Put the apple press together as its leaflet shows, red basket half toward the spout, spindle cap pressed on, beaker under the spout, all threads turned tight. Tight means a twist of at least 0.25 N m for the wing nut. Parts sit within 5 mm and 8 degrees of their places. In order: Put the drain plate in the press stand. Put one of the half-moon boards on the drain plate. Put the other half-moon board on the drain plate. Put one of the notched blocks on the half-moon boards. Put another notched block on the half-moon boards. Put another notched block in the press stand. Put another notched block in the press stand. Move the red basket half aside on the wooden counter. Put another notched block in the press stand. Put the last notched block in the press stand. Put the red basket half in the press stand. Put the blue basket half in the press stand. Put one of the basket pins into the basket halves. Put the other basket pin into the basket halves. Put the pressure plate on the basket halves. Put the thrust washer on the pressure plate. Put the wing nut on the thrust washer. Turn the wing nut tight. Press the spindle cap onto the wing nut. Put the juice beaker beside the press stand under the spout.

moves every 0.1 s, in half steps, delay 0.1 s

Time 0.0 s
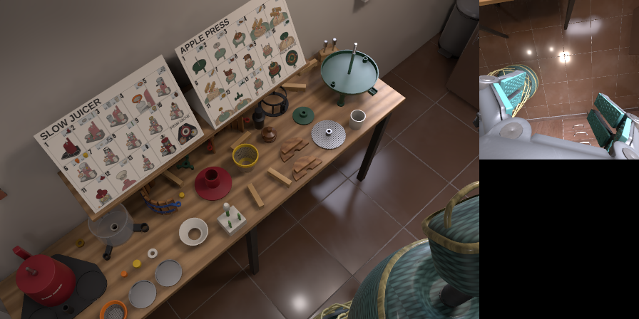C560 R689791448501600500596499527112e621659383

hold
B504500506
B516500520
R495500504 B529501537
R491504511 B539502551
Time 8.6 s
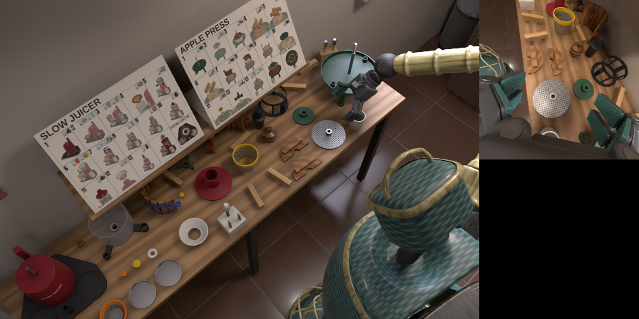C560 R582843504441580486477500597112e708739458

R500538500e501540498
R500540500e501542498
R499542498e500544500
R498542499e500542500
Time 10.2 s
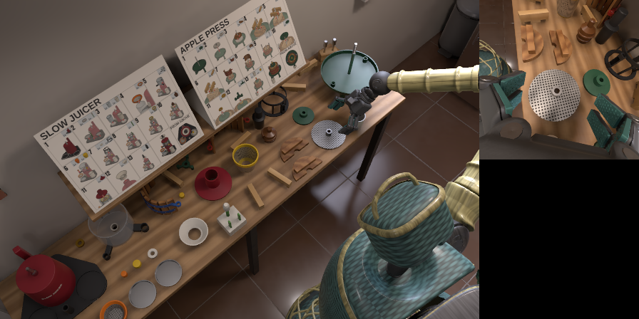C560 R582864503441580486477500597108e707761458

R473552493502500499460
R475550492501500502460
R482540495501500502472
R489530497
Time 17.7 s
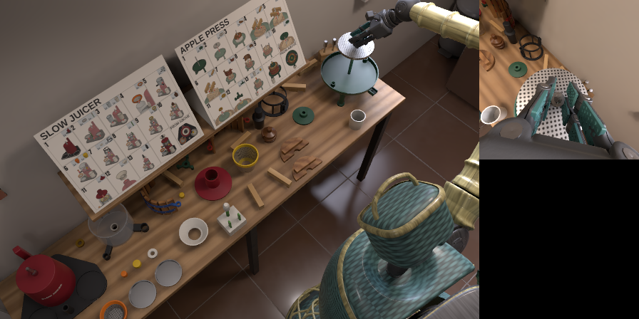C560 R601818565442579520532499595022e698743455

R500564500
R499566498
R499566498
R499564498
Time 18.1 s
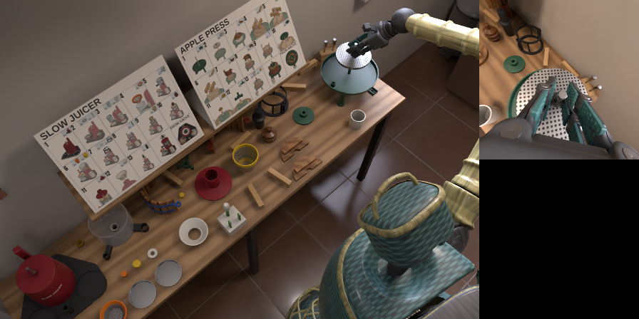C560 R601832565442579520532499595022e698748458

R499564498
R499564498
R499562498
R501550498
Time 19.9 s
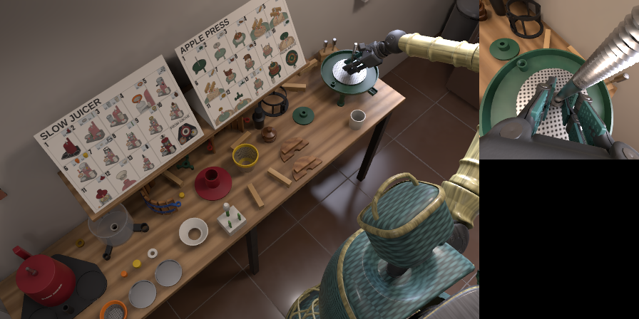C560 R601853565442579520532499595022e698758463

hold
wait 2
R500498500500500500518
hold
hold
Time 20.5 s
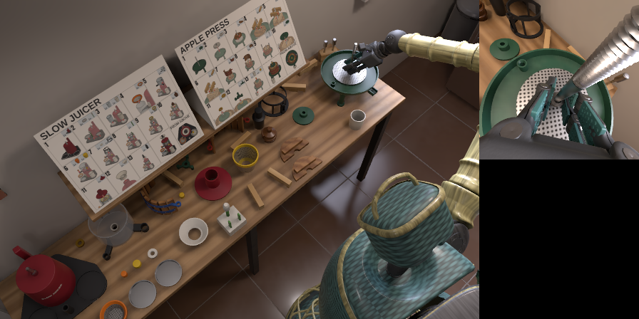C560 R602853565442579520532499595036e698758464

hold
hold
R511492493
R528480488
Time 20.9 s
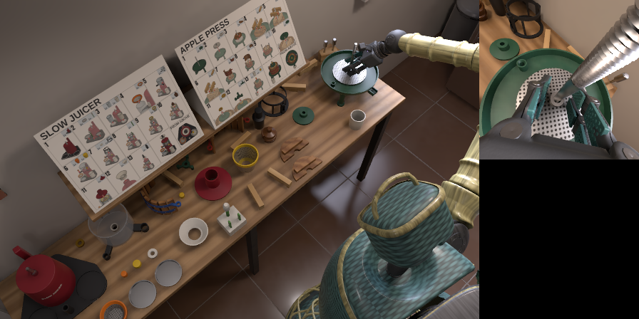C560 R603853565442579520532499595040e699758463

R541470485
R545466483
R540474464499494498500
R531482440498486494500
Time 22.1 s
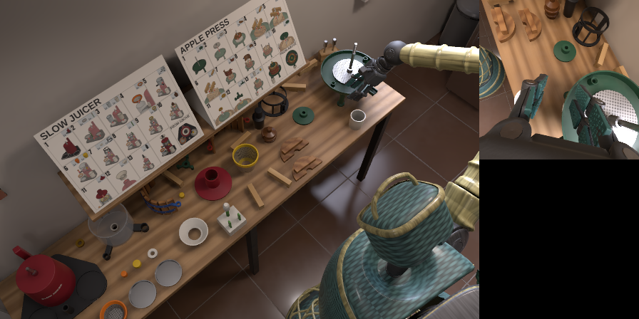C560 R595848526452588497491499600052e700744454

R407510442502474491500e428476532
R406510443502474491500e426480533
R410510444502474491500
R408510444502474491500
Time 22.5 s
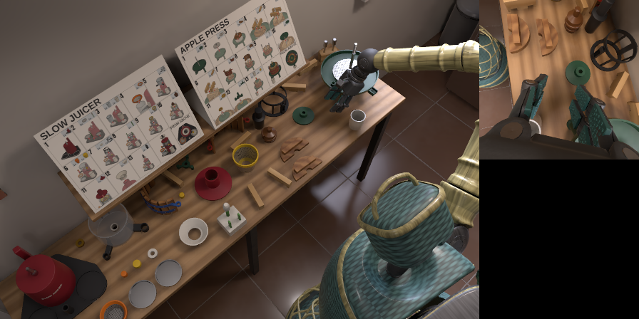C560 R575851514460591490472499596052e683738460

R410514444504474491500
R412518443504472491500
R420524443506468490500
R431534446506468490500
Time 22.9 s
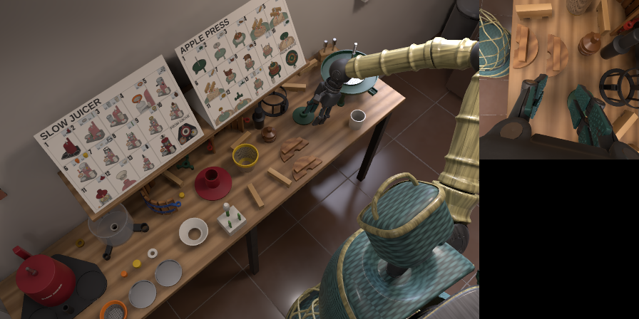C560 R556855502471594485451499587052e662734466

R449534456506472492500
R466526468505478495500
R485514481501488498500
hold
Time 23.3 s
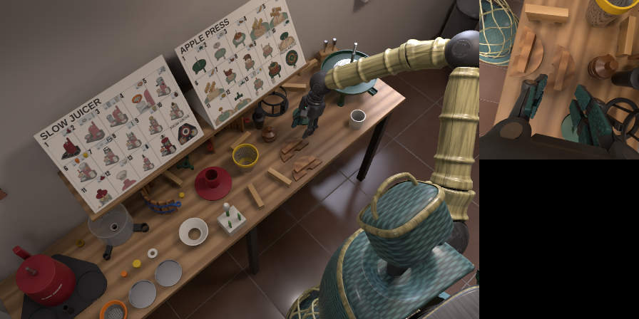C560 R548861495479596483438500578052e649733468

hold
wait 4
R500500500
hold
R500500500
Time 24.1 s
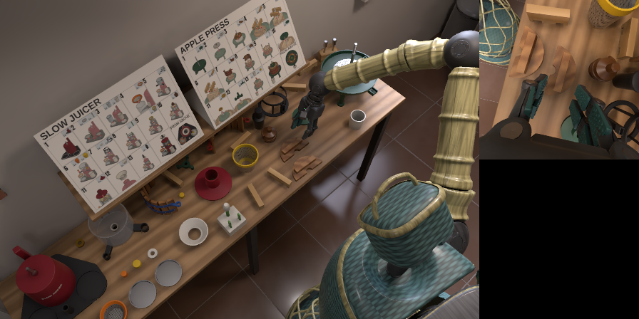C560 R548862495478596483438499578052e649733469

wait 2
R497522497502500499482
R492544494
R490558492499498498500
R492558494
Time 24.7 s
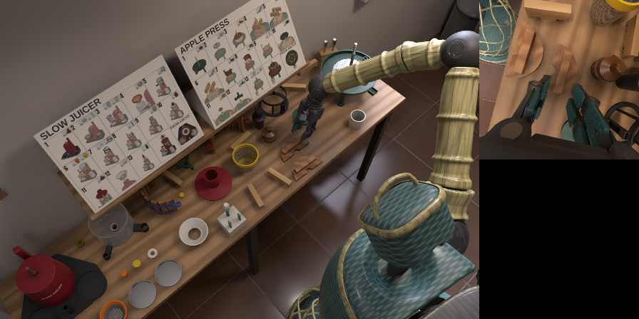C560 R547868494479596484437499578034e645736471

R495546497
R498532499
R499516498
hold
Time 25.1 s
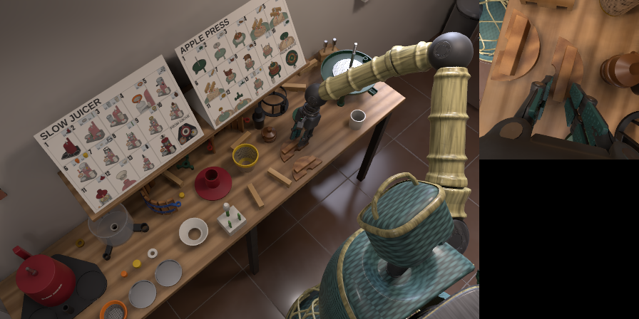C560 R546877494479596483437500577034e641740474

hold
R500500500500500500473
R500500500
hold
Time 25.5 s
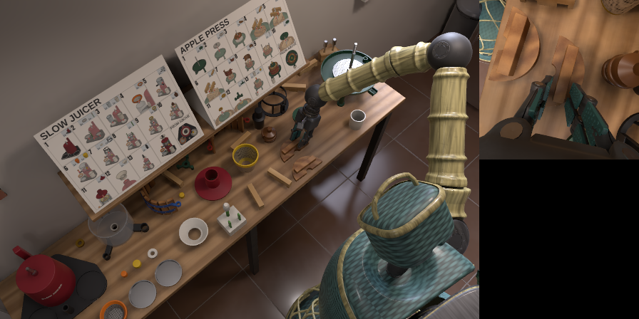C560 R546877494479596483437500577022e641740474

hold
hold
hold
R500476500
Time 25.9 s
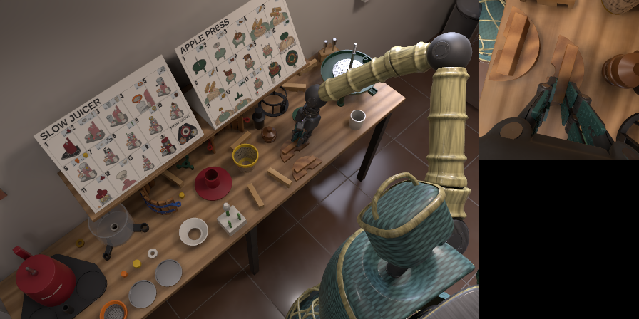C560 R546877494479596483437500577019e641740474

R504452501500502500500
R520432505500512500500e544466471
R539424512500524500500
R557424526500532500500
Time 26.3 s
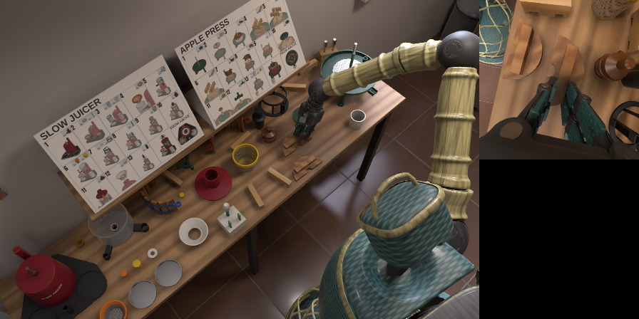C560 R550864495477596486445499583019e650732467

R566428538498536501500
R561438558498530501500
R550450577499520498500
R540462593499510498500
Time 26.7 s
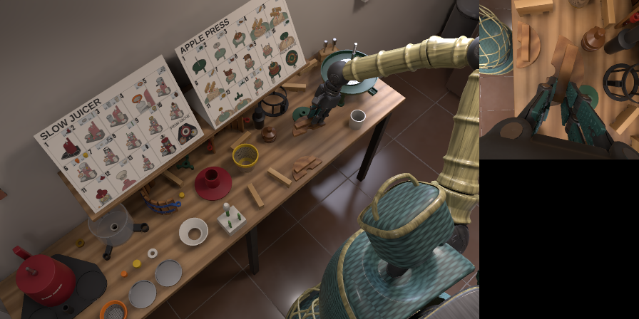C560 R564850507474596491464499593019e663727460

R533468599499506498500
R530470602
R528466602502504499500
R528462600
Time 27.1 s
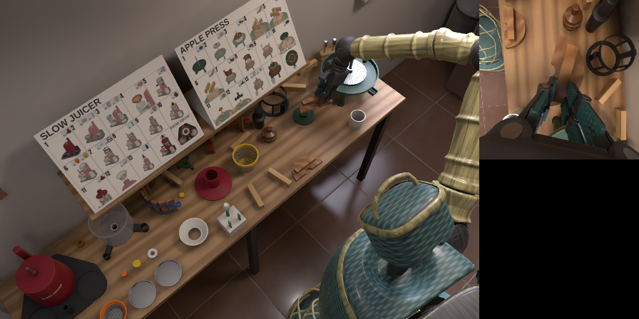C560 R571843529475596491467500594019e666732463

R527460598502504499500
R525458597502504499500
R523456597502504499500
R522454596502504499500
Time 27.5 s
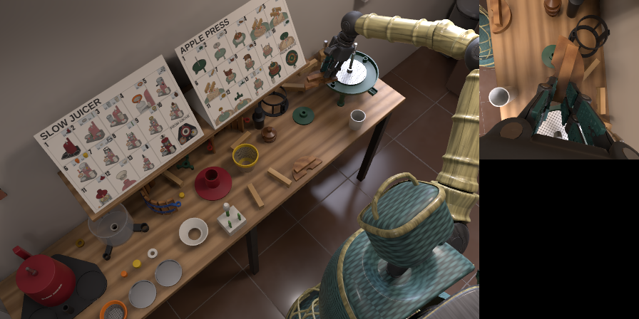C560 R577834551475596492470500595019e663737468

R522454596500504500500
R524454595501504502500
R524454595502504501500
R528458596502502499500
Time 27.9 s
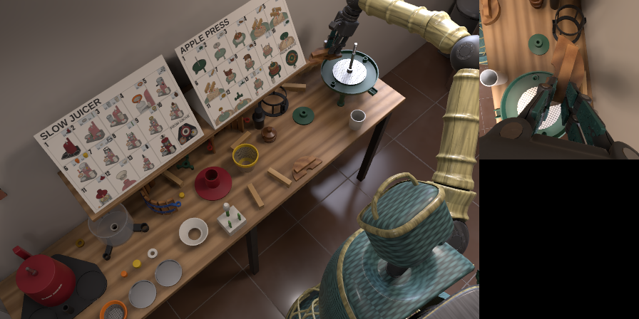C560 R582823572474596492472500596019e656744474

R535470590502496499500
R547510560502480499500
R563552524502466499500
R563576489502458499500e547542512
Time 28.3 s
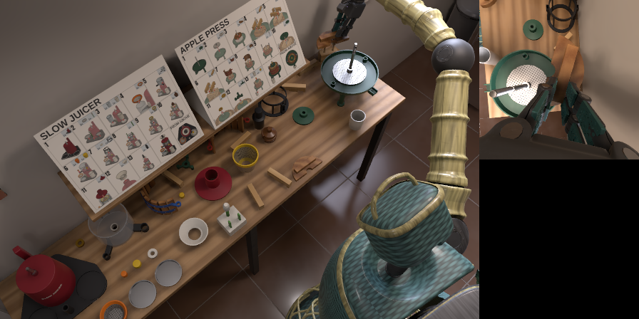C560 R592825586475596489459500591019e651755481

R553582467502458499500e559528503
R543578461500464500500
R534570466500472500500
R519556478500484500500
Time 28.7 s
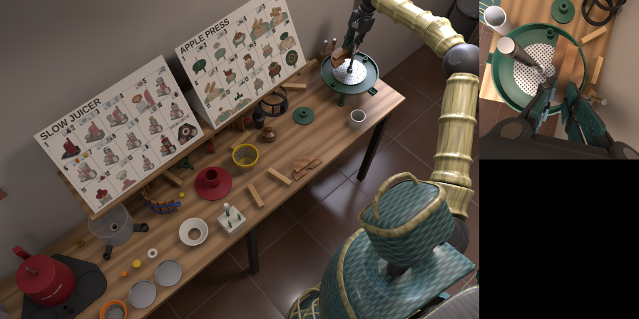C560 R602843579479596483436500577019e662760481

R508538492
R501518496
hold
hold
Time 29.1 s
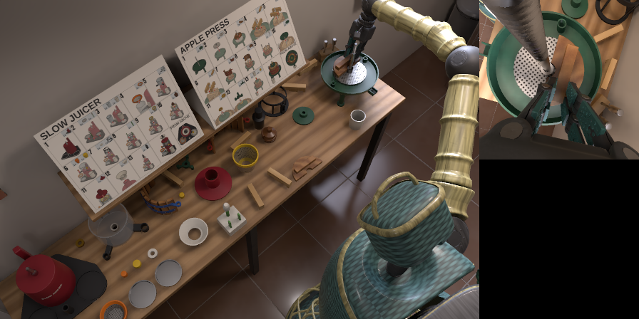C560 R604848578480596482434500575019e663762481

hold
R500500500
R501502498
R501502496499502502500
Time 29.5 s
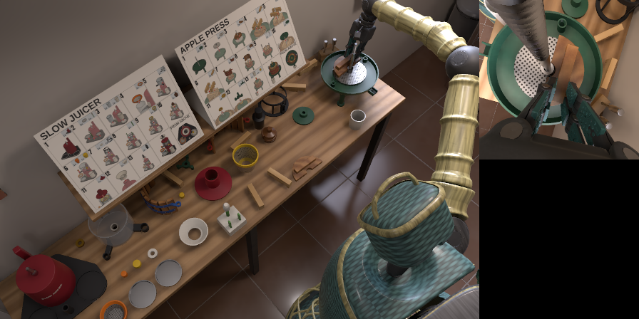C560 R604849577480596482434500575019e664762481

R501504496
R501506496498502501500
R499508498
R498506499
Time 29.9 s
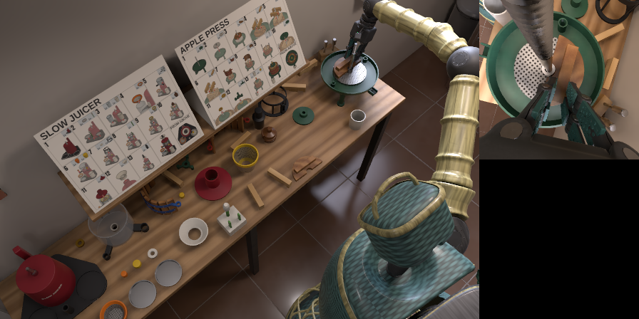C560 R604850577479596482435500576019e664763481

R498506499
R499498498
hold
hold
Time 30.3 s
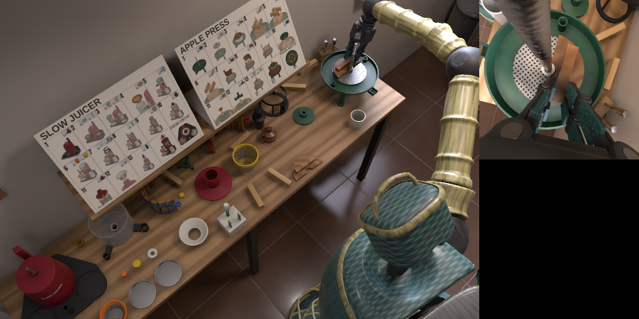C560 R604851577479596482435500576019e664763482

hold
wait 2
R499498498500500500510
R499498498500500500507
hold
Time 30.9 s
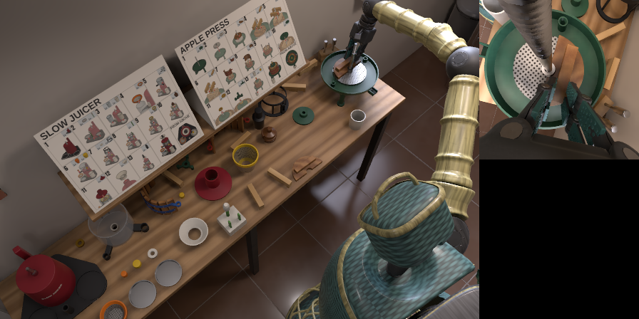C560 R604851577479596482435500576030e664763482

hold
hold
R501486502
R505474505
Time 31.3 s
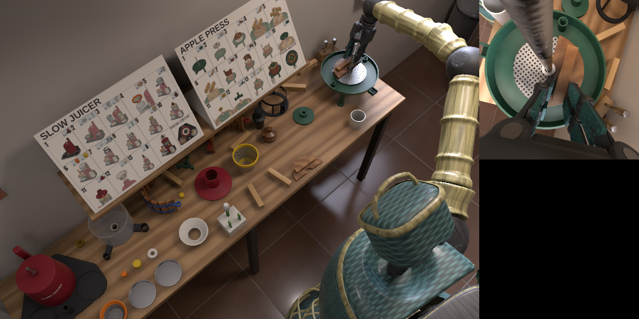C560 R604850577479596481435500576026e664763481

R507464504
R508462506
R506466507
R503474503
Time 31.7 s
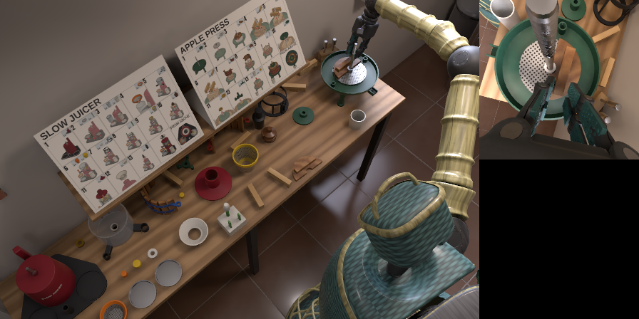C560 R606843579479596482435500576026e664761481

R502486499
R500494500
R500498500
hold
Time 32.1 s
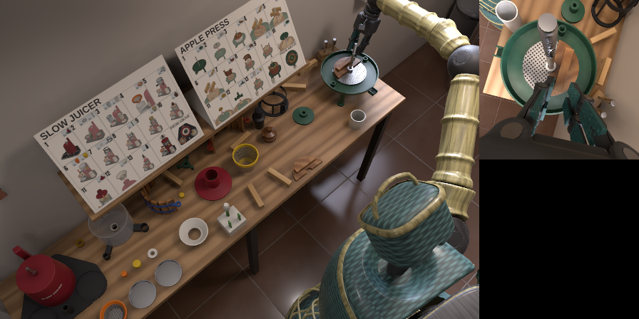C560 R607841579479596482435500576026e664760480

hold
Re515516502
Re526528503
Re528534505
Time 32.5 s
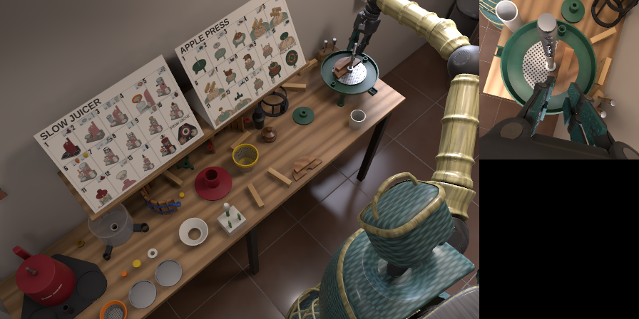C560 R606840579479596482435500576026e666763481

Re528536505
Re526536503
R499498498e522536504
Re520538505
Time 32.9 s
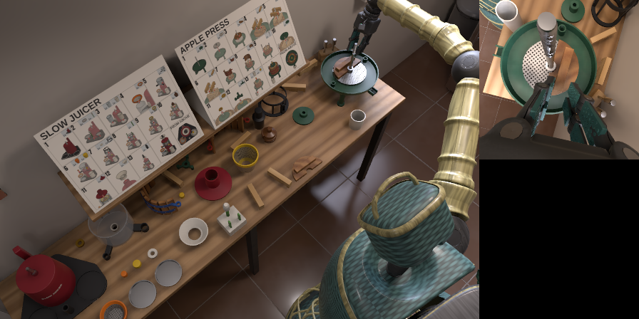C560 R606841579479596482435500576026e672771482

Re520540505
R499498498e518540505
Re518538503
Re512536505
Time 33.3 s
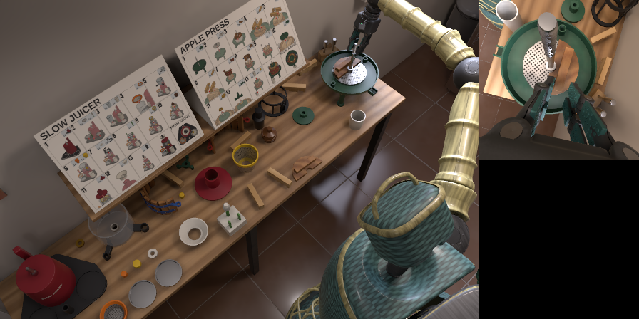C560 R606841579479596482435500576026e676779483

Re511538503
R500500500e511536501
Re504518501
R499498498
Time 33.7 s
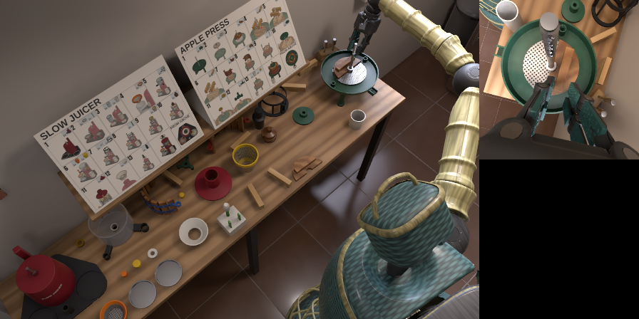C560 R607841579479596481435500576026e678786484

hold
hold
hold
R512490482502500499525
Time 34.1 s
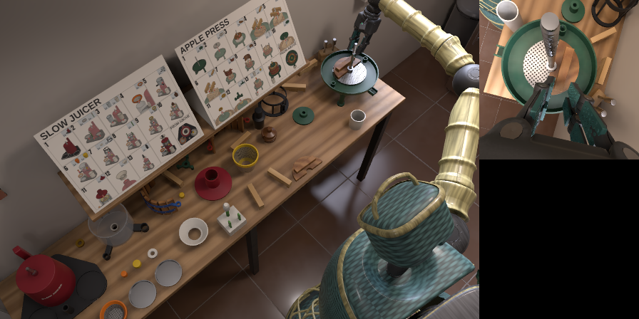C560 R607841579479596481435500576026e678786484

R527478463
R545466446
R553462436e586502458
R554462425498500501500
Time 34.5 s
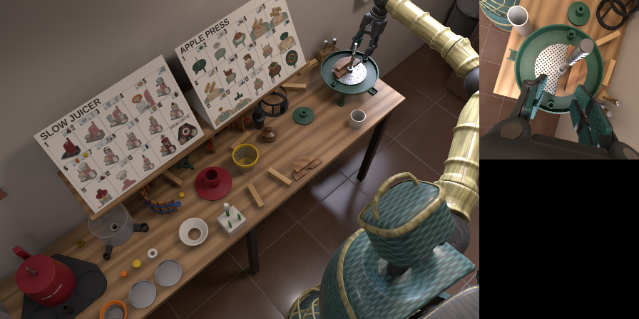C560 R615835569479596483435499576051e693785476

R550462418
R533470408
R512482401498502499500
R483498401
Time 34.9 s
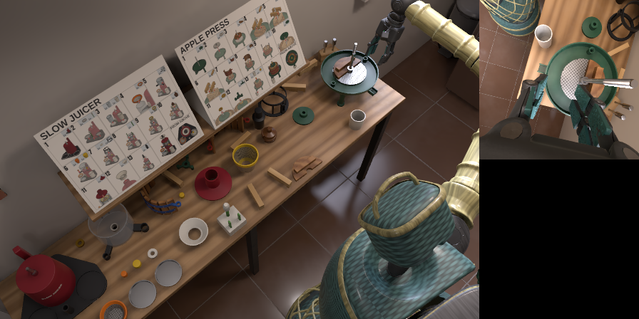C560 R623829552479596483436499577051e711787465

R460510405e535520476
R443522414498500501500e518518489
R433530423e507510496
R430532426e499504502
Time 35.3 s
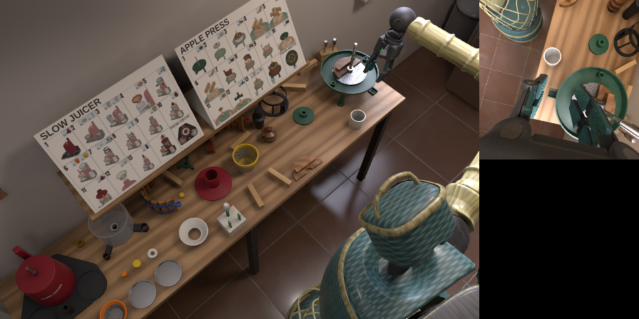C560 R614833533479596483436499577051e716790462

R430534426498502501500e493502506
R432534425e488502509
R430534426
R428532426500500500500
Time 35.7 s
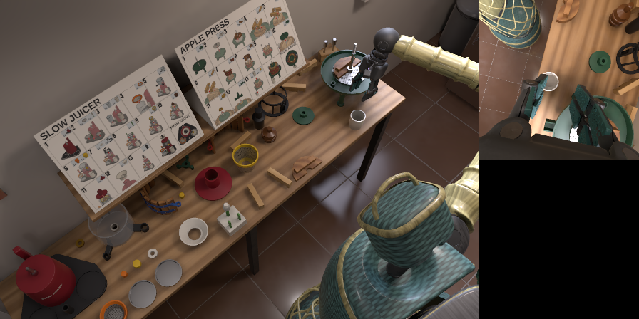C560 R600840517479596483437500578051e714790463

R430532426500502500500
R430532426
R430534426e467498524
R428534426
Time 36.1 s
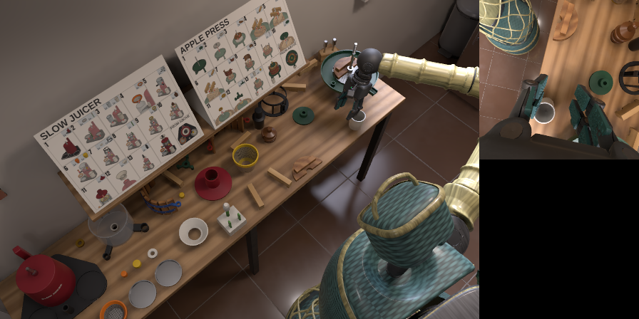C560 R585847501479597484438500578051e709788467

R430534426498502501500
R430534426
R430534428e450490530
R433532431e448496531
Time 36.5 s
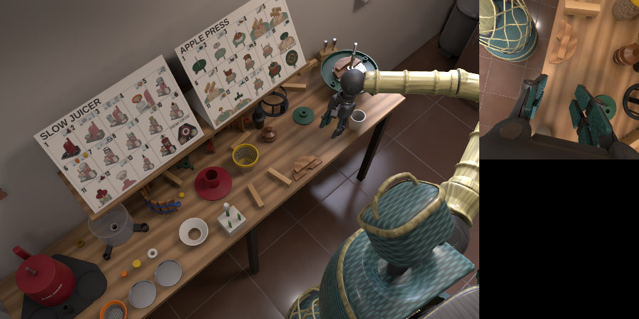C560 R570855485480597484439500579051e698785473

R441528437500502500500
R456522452
R468514467
R483506484
